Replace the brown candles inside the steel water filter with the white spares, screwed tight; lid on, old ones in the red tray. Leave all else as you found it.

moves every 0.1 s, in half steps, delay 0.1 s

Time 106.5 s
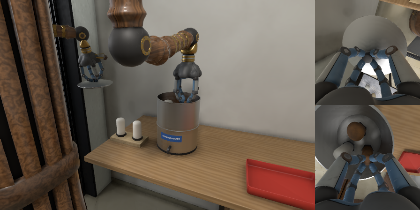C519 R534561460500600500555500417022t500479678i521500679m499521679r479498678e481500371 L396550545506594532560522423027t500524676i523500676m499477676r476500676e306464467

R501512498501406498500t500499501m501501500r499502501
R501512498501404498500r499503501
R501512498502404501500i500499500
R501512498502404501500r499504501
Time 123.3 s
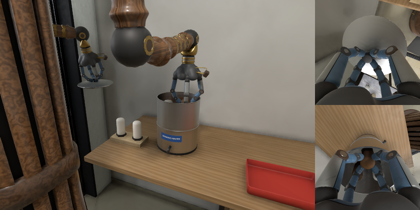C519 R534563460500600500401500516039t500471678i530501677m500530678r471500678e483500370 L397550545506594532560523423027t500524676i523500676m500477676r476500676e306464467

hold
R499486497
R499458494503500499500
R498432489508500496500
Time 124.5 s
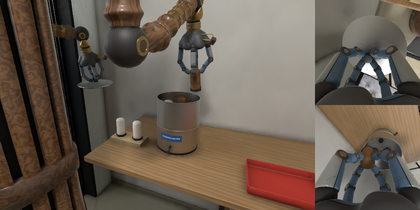C519 R548524462516596522405508531039t500471678i530501677m500530678r471500678e483500369 L397550545506595532560522423027t500524676i523500676m500477676r476500676e306464467

R583474455504518498500r542502472
R578490437502518497500
R574504429501518496500
R569516428501518496500
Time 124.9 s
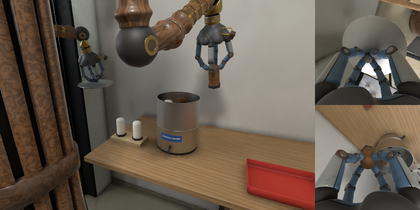C519 R566522450520596521411509544039t500471677i530501677m501530678r471500678e486500369 L396550545506594532560523423027t500524676i523500676m500477676r476500676e306464467

R565530431502520494500
R560544432503520492500
R550558432505518489500
R543564435504518486500
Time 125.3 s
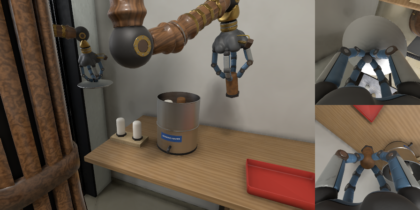C519 R580531436528594520419512557039t500471677i530501677m501530678r471500678e480500365 L397550545506595532560522423027t500524676i523500676m500477676r476500676e306464467

R538568436503518485500
R535570437503518485500
R535572437502518482500e454496486
R538572439498520477500
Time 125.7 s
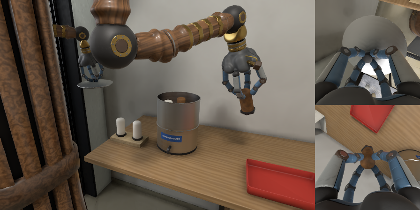C519 R588545424538591518427518566039t500471677i530501677m501530678r471500678e473500361 L396550545506594532560523423027t500524676i523500676m500477676r476500676e306464467

R537572441497520476500
R534572441495520475500
R534572441493520474500
R534572441491520474500
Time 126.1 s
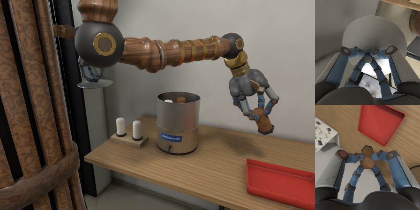C519 R597561410555583508443531576039t500471677i530501677m501530678r471500678e466499359 L397550545506595532560522423027t500524676i523500676m500477676r476500676e306464467

R534572441491520474500
R536572442492520476500
R538572443490520479500
R538572443490520479500i460500474m500458473r542501473
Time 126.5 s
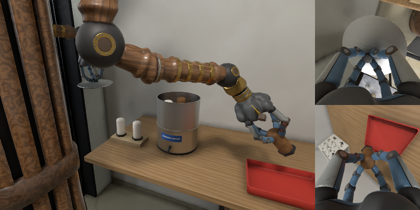C519 R606577397569572492462545581039t500471677i530501677m501530678r471500678e466499359 L396550545506594532560522423027t500524676i523500676m500477676r476500676e306464467

R538570443488520478500
R533566447489516481500
R527550460493512486500
R517534475495508489500
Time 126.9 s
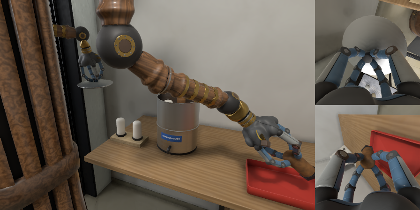C519 R615593383577559476482556581039t500471677i530501677m501530678r471500678e478500364 L397550545506594532560523423027t500524676i523500676m500477676r476500676e306464467

R508514488
R499502497
R498496499500502500500
hold
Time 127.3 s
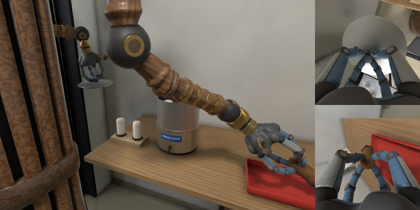C519 R616595382578557474484558580039t500471677i530501677m501530678r471500678e481500364 L397550545506594532560523423027t500524676i523500676m500477676r476500676e306464467

R500498500
R500508500
R501526498
R502542497
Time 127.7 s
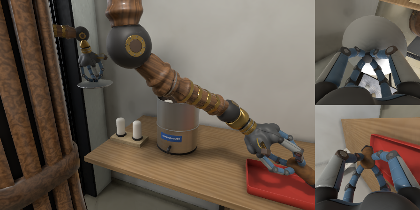C519 R616598382577557473485558580039t500471677i530501677m501530678r471500678e483500365 L397550545506594532560523423027t500524676i523500676m500477676r476500676e306464467

R502546497
R501542498 Li464496474m502535475r538498471
R498534499
R499524497t500517491i474501486m500473486r527501486
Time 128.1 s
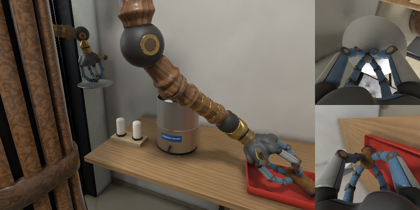C519 R617608382578557473485558580039t500471677i530501677m501530678r471500678e491499367 L397550545506594532560523423027t500524676i523500676m500477676r477500676e306464467

R499510497t500503499i495500498m500495498r505500498
Rt500499500i501500500m500501500r499500500
Rt500499500i501500500m500501500r499500500
Rt500498499i501500499m500501499r499500499
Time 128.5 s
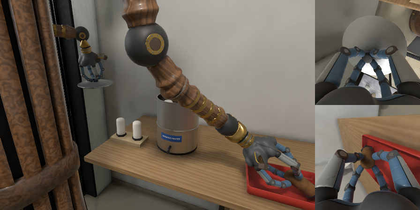C519 R617609382578557473485558580043t500469678i532501678m501533679r469500679e492499368 L396550545506594532560523423027t500524676i523500676m500477676r477499676e306464467

Rt500498499i501500499m500501499r498500499
Rt500492500i507499500m500507499r491500499
Rt500486501i515499501m500514500r485500500
Rt500484501i522499500m499516500r483500500
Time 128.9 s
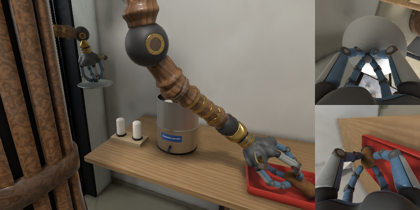C519 R617609382577557473485558580059t500461678i540501678m501539678r461500678e492499368 L397550545506595532560523423027t500524676i523500676m500477676r477499676e306464467

Rt500489501i520499500r488500501
Ri514499500
Ri500499500
Rt500499500i494500500
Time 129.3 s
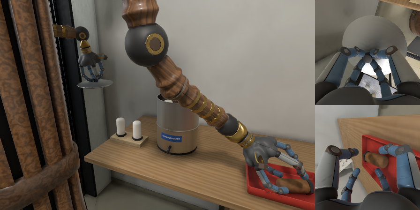C519 R617609382577557473485558580081t500450679i559500678m500550678r450500679e492499368 L397550545506594532560523423027t500524676i523500676m500477676r477499676e306464467

Ri492500501m500500501
R498498499
R496496499i498500500
R492496502
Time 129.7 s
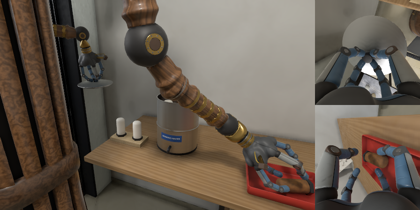C519 R616609382577557473485558580081t500449679i551500679m500551679r449500679e491499368 L397550545506595532560523423027t500524676i523500676m500477676r477499676e306464467

R489498502
R481496504
R464486510502500501500
R456472516504498505500t500504500i496500500m500495500r505500500
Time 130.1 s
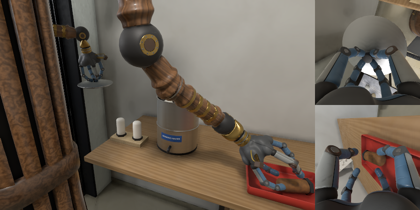C519 R611607384577558474484557580081t500449679i551500679m500551679r449500679e485500366 L397550545506595532560523423027t500524676i523500676m500477676r477499676e306464467

R462450525509496511500t500510500i490500500m500494500r510500500
R468434537515496517500t500510500i489500500m500494500r505500500e430498489
R467430550521494519500t500505500i495500500m500494500r505500500
R464430560525492517500m500498500r502500500
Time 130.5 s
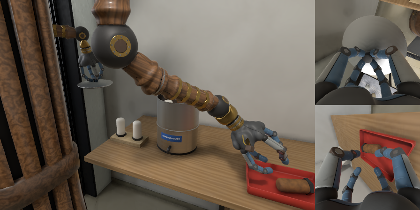C519 R602594393570569483476546585065t500459679i541500679m500544679r456500679e470500363 L396550545506594532560523423027t500524676i523500676m500477676r477499676e306464467

R463432567525490517500t500505498i493500497m500492497r509500497
R463432567524492518500t500501500i498500500m500497500r502500500
R464432568524492521500t500503499i496500499m500494498r505500498
R464432568522492524500t500506498i491500497m500489497r510500497
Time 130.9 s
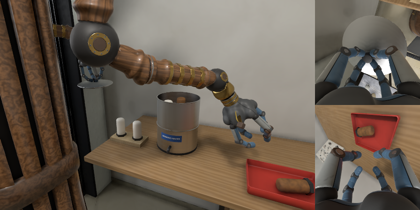C519 R593579409560580501465525590057t500461678i538500678m500539678r462500678e462499360 L396550545506595532560522423027t500524676i523500676m500477676r477499676e306464467

R463432567518492527500t500499501i501500501m500501501r499500501
R463434567516494527500
R464434568514496526500
R465432570511496527500
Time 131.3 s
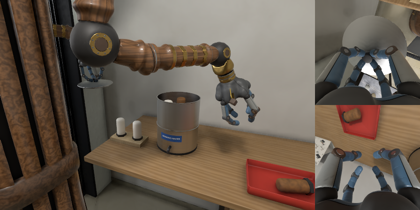C519 R585566423546588513459509591057t500461679i538500678m500538679r462500678e463499360 L396550545506595532560523423027t500524676i523500676m500477676r477499676e306464467

R464432568508496527500
R464432568508496524500
R463432567506498521500
R462434568502498518500
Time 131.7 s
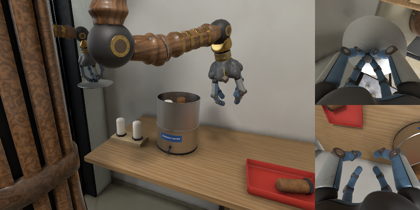C519 R574549441528594520456495590059t500461679i539500679m500539679r461500679e473500364 L397550545506595532560523423027t500524676i523500676m500477676r477499676e306464467

R462434568503498514500
R459436569503498509500
R449446569503500509500
R438458567503500509500
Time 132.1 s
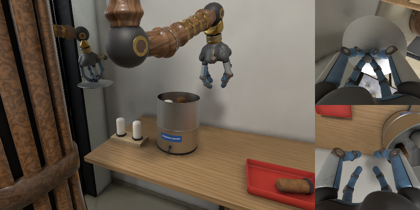C519 R566537455522595522455490589059t500461679i539500679m500539679r461500679e480500367 L397550545506595532560523423027t500524676i523500676m500477676r477499676e306464467

R429472563504500508500 Lm503535476r538499472
R421486560504498508500
R416494557504498508500
R415498556504498508500
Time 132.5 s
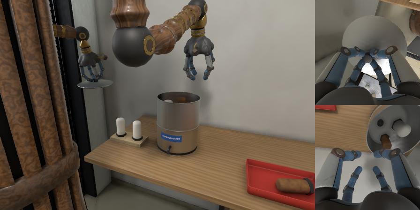C519 R548532470516596524456485588059t500461679i539500679m500539679r461500679e483500370 L396550545506595532560522423027t500524676i523500676m500477676r477500676e306464467

R415500556506498506500
R416500554506500506500
R416500554504500508500
R415498556503498507500
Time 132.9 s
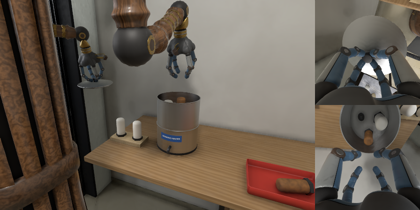C519 R526532485511596527456480588059t500461679i539500679m500539679r461500679e484499373 L396550545506595532560523423027t500524676i523500676m500477676r477500676e306464467

R415498556503498507500
R414500553504498508500
R412506549504498508500e519496525
R413516540504498508500e516496520
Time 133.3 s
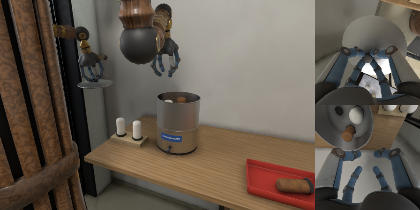C519 R506533498507596529457477587059t500461679i539500679m500539679r461500679e488498379 L397550545506595532560523423027t500524676i523500676m500477676r477500676e306464467

R420538519
R426560496503500507500
R438576473501500506500
R454582457499498504500
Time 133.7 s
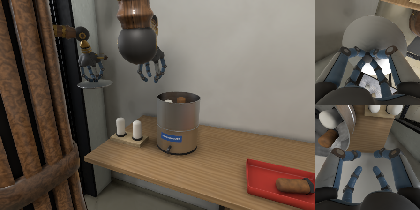C519 R491543500503596529457475587059t500461679i539500679m500539679r461500679e486499378 L397550545506595532560522423027t500524676i523500676m500477676r477500676e306464467

R460586452495500504500
R463586451489500502500
R462584453484500502500
R461586455480500501500
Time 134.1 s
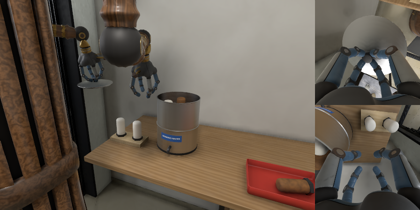C519 R482562490501597523458479588059t500461679i539500679m500539679r461500679e476500370 L396550545506594532560523423027t500524676i523500676m500477676r477500676e306464467

R462584456477500502500
R464580457476500501500
R470564463477500502500
R478546471484500502500
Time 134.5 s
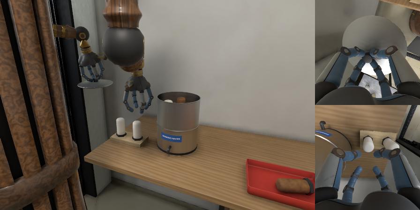C519 R472583479500600504458497591059t500461679i539500679m500539679r461500679e479499373 L397550545506595532560522423027t500524676i523500676m500477676r477500676e306464467

R491522484492500502500
hold
hold
R502498497
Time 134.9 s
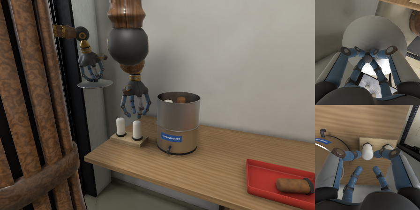C519 R471586478500600500458500591059t500461679i539500679m500539679r461500679e480499374 L397550545506594532560523423027t500524676i523500676m500477676r477500676e306464467

R502502497t500503500i497500500m500497500r503500500
R499522497t500503499i496500499m500495499r504500499
R499544497t500510496i486500495m500485494r514500495
R501548496t500502499i497500499m500497499r503500499
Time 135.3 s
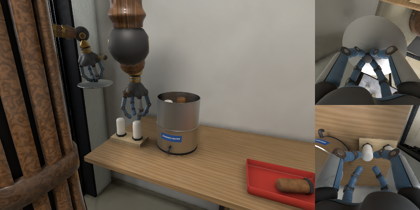C519 R471589477500600500458500591052t500464678i536500678m500536679r464500678e480499375 L396550545506594532560523423027t500524676i523500676m500477676r477500676e306464467

R501540496t500506498i491500497m500491497r509500497
R501530496t500496502i506500503m500506503r494500503
R501522496t500497502
R501512496m500508503
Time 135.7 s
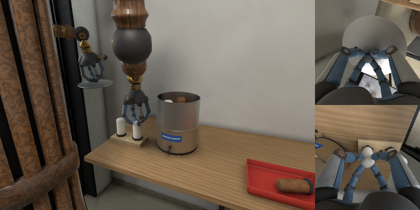C519 R471598477500600500458500591047t500466678i533500678m500532678r467500678e482499377 L397550545506595532560522423027t500524676i523500676m500477676r477500676e306464467

R499508497m500505502r496500502
Rr499500500
Rm501500500
Rt500503500i497500500m500496500r504500500
Rt500505500i495500500m500494500r505500500
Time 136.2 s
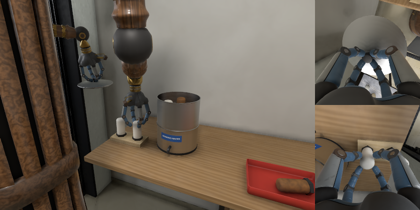C519 R471600477500600500458500591052t500464679i536500679m500537679r464500679e482499378 L396550545506595532560522423027t500524676i523500676m500477676r477500676e306464467

Rt500505500i495500500m500494500r505500500
Rt500505500i495500500m500494500r501500500
Rt500500499i495500500m500499499
Rt500501499i499500499m500496498r503500499
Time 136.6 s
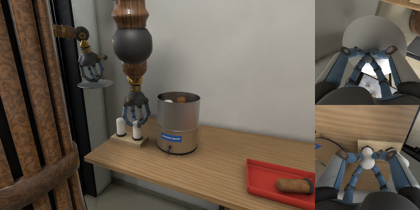C519 R471600477500600500458500591044t500468679i530500679m500532680r466500680e482499378 L396550545506595532560522423027t500524676i523500676m500477676r477500676e306464467

Rt500513494i484500492m500480491r520500491
Rt500524488i469500481m500465480r535500480
Rt500531482i459500472m500456471r544500471
R502500497m499457471r542500472
R502502497
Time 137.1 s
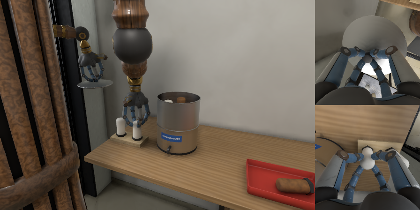C519 R471600477500600500458500591039t500471678i529499678m501530679r470501678e482499378 L397550545506595532560522423027t500524676i523500676m500477676r477500676e306464467

Rt500529483r541499473
R499502497i460501473
hold
hold
R502480497
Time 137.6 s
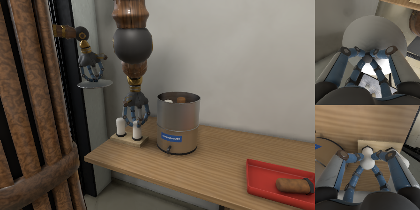C519 R471600477500600500458500591039t500471678i529499678m501530679r470501678e483499378 L396550545506594532560523423027t500524676i523500676m500477676r477500676e306464467

R503454495503498499500
R506426494507490500500
R508406491510482499500
R514398490513480499500
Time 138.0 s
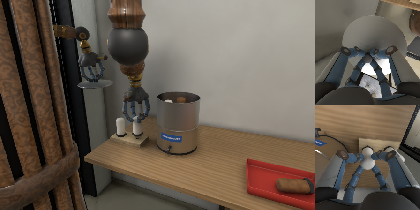C519 R472588477500600504453497588039t500471678i529500678m501530679r470501678e476500370 L397550545506595532560522423027t500524676i523500676m500477676r477500676e306464467

R514398490514478497500
R516398491514476497500e465498467
R517398492512476496500e471498476
R516396494511478495500
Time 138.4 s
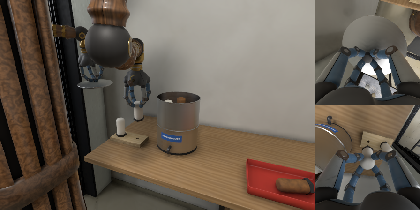C519 R475565475499599514438488578039t500471678i529500678m501530679r470501678e467499361 L396550545506594532560522423027t500524676i523500676m500477676r477500676e306464467

R514396493512476493500
R518398491512476493500m497457472r542498473
R525400488510476492500
R541412482508474491500
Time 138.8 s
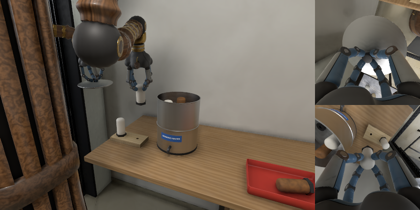C519 R478545475500598522426485566039t500471678i529500678m501530679r470500678e465499358 L397550545506595532560522423027t500524676i523500676m500477676r477500676e306464467

R562428476507472490500
R580452470503474488500
R593474466500476486500
R597490463498476484500
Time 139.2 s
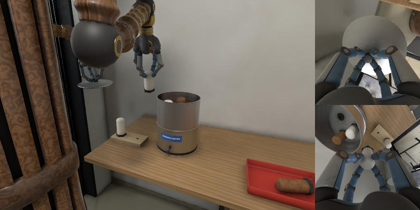C519 R494529469503596527412490547039t500471678i528500678m500530679r469500679e465499356 L396550545506595532560522423027t500524676i523500676m500477676r477500676e306464467

R597500463496478485500
R595510465493480488500
R594520467491478489500
R593530466487478491500
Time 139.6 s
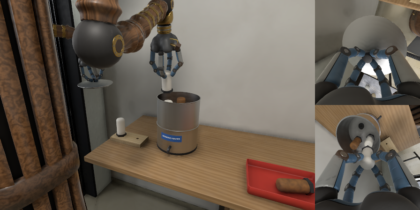C519 R515531462508597524405500531039t500471678i528500678m500530679r469500679e468499357 L396550545506594532560522423027t500524676i523500676m500477676r477500676e306464467

R587540471484480494500
R567560487483486501500
R544580503479492506500
R526590512477496509500
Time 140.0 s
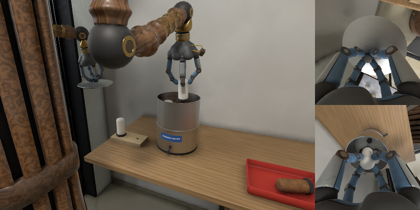C519 R531540457507599515402504518039t500471678i528500678m500530679r469500679e473500361 L397550545506594532560523423027t500524676i523500676m500477676r477500676e306464467

R515586517479500510500
R507568512488502507500
R502546501
R499520494
